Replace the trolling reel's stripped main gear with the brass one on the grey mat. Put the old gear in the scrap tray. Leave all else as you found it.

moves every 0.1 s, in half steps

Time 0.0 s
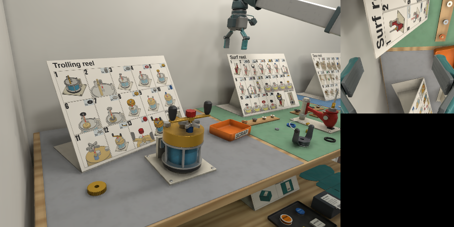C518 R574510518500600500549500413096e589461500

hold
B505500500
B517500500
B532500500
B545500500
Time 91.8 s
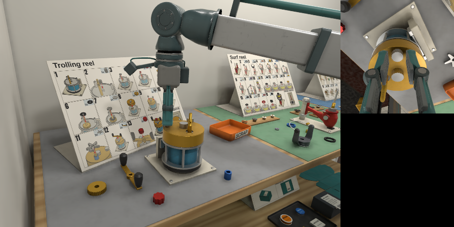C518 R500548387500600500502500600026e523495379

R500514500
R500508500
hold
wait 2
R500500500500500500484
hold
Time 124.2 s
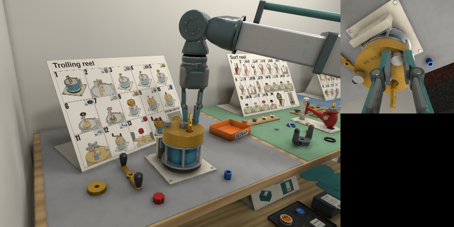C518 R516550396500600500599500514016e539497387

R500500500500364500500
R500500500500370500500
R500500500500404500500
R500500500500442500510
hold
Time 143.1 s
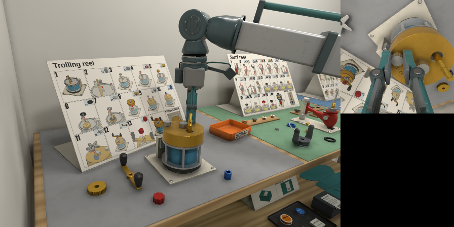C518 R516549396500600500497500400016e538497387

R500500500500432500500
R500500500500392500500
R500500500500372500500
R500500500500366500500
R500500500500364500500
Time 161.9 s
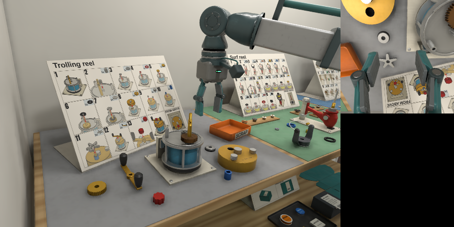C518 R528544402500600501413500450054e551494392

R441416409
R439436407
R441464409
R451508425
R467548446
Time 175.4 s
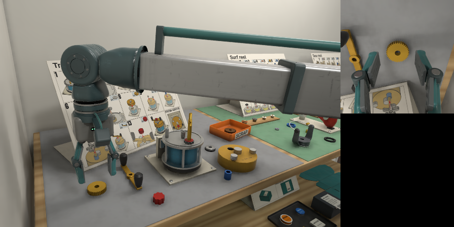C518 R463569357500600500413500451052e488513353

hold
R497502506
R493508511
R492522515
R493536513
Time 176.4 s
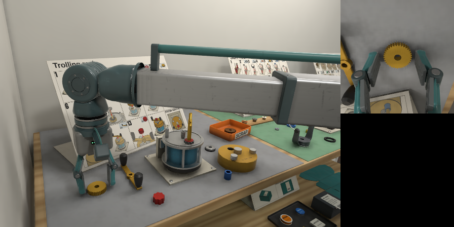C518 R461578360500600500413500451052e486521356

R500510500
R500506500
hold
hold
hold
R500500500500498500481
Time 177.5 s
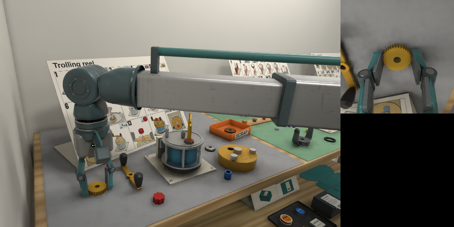C518 R461579360500600500413500450041e486522356

R500496500
R500488500500500500490
R500472500
R500454500
R500440500
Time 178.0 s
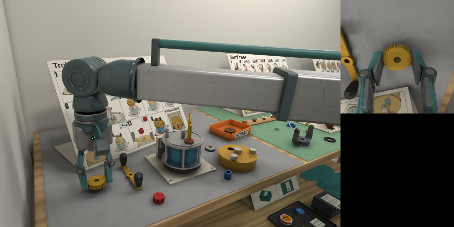C518 R461573360500600500413500450041e486519356

R500432500
R506428503
R517426506
R541426516
R569426529
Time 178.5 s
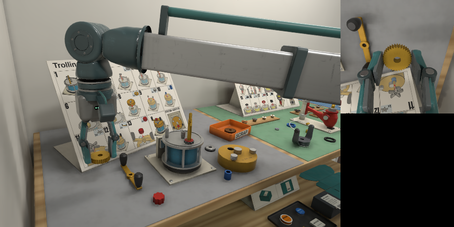C518 R466558361500600500413500450041e489505357

R594430540
R608432545
R614434546
R614432546
R614434548
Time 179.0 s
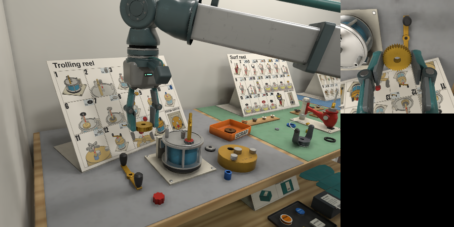C518 R489543371500600500413500450041e511492364

R614432548
R612442548
R606456543
R587476535
R560496524
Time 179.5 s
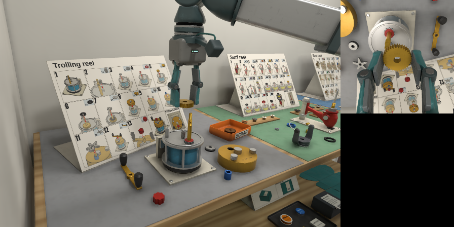C518 R511533380500600500413500450041e533483372

R533510513
R514518505
R504516502
hold
hold
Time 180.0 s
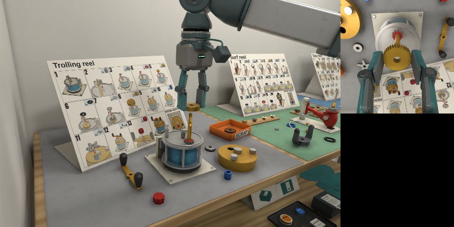C518 R514536381500600500413500450041e537485374

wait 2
R500502500
R500506500
R500510500
R500512500
R500514500
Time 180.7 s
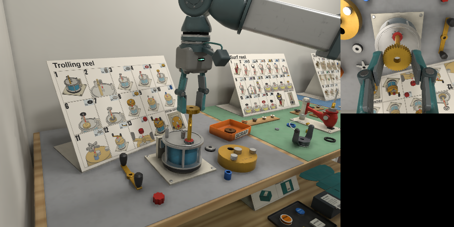C518 R514538381500600500413500450041e537486374

R500512500
R500512500
R500512500
R500514500
R500514500
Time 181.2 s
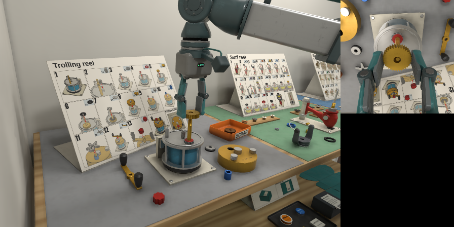C518 R514541381500600500413500450041e537489374

R500514500
R500514500
R500512500
R500512500
R500512500
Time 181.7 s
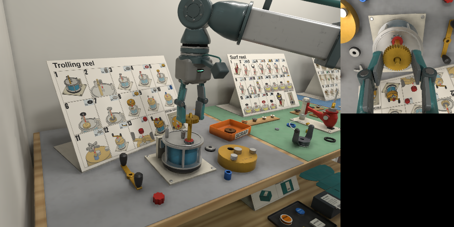C518 R514544381500600500413500450041e537491374

R500514500
R500512500
R500512500
R500512500
R500514500
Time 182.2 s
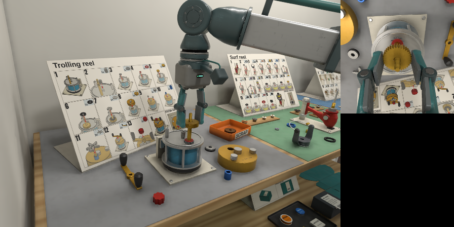C518 R514547381500600500413500450041e537494374

R500514500
R500514500
R500514500
R500512500
R500512500
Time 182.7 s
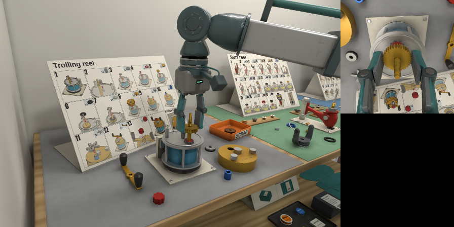C518 R514550381500600500413500450041e537497373

R500512500
R500512498
R500512500
R500514500
R500514500
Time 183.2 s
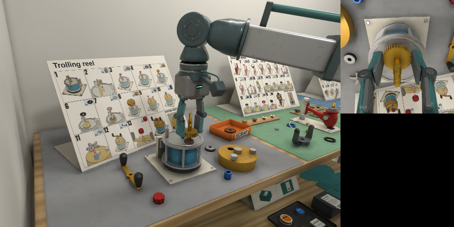C518 R514553381500600500413500450041e537499373

R500514500
R500512500
R500512500
R500512500
R500510500
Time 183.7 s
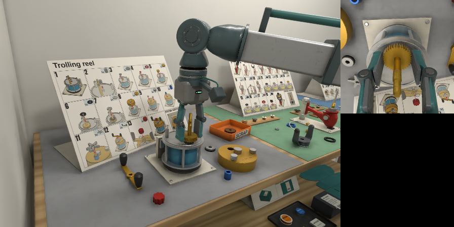C518 R514556381500600500413500450041e537502373

R500506500
R500502500498500500513
hold
hold
hold
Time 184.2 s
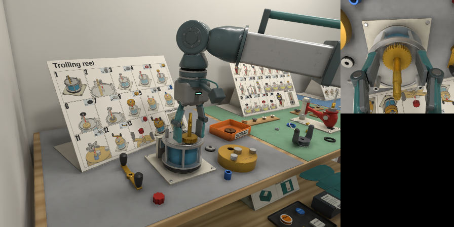C518 R514556381500600499413500450054e537503374

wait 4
R500494500
R500484500502500500500
R500464500
R500444500502500500486
R500422500
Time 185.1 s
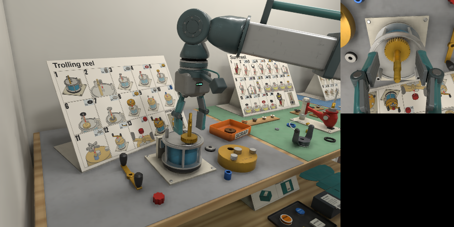C518 R514549381500600500413500450052e537498373

R504408502
R512410515
R525428533
R542468557
R559506576
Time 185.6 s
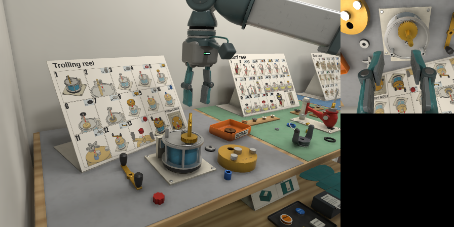C518 R519535388500600500413500451040e540484378

R566542585
R566566585
R564582583
R559590576500500500500
R548598563
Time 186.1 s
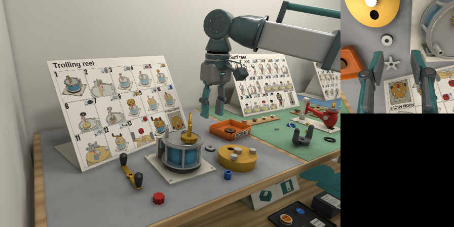C518 R533550405500600500413500451040e553496393

R534600546
R519592526
R509578511
R504556502
R502536500
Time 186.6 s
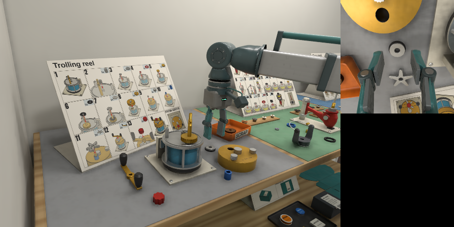C518 R536568410500600500413500450040e558512398

R500518500
hold
hold
R500500500
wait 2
R497502506
R493508511
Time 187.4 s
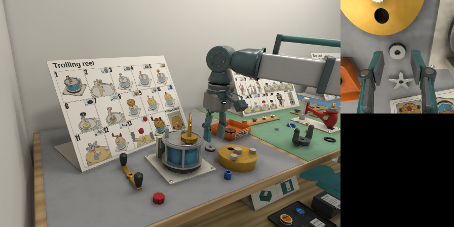C518 R536569410500600500413500451040e558514398

R492522515
R493534513
R495538510
R498536504
R500528502
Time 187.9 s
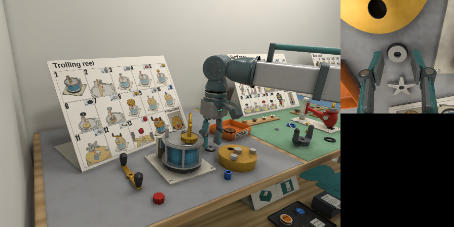C518 R535576413500600500413500450040e556519400

R500522500
R500516500
R500512500
hold
hold
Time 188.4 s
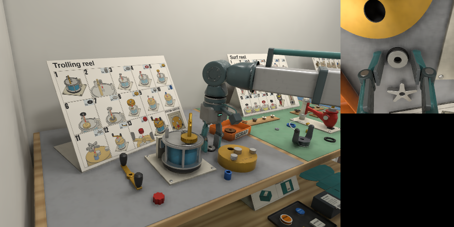C518 R535579413500600500413500451040e556522400

hold
R500500500500502500485
hold
hold
hold
hold
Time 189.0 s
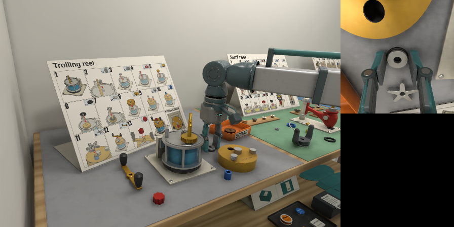C518 R535579413500600500413500451033e556522400

hold
R500498500
R500492500500500500490
R500482500
R500466498
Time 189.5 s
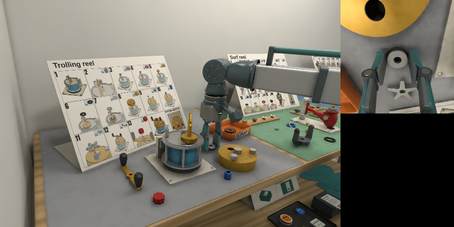C518 R535577413500600500413500451033e556521400

R500450498
R500438500
R500432500
R500428500
R500428500
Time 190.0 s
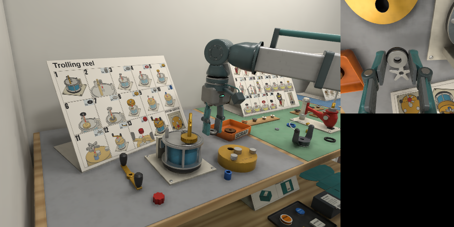C518 R535563413500600500413500451032e556510400

R498428498
R496428496
R486428478
R474428461
R458430435
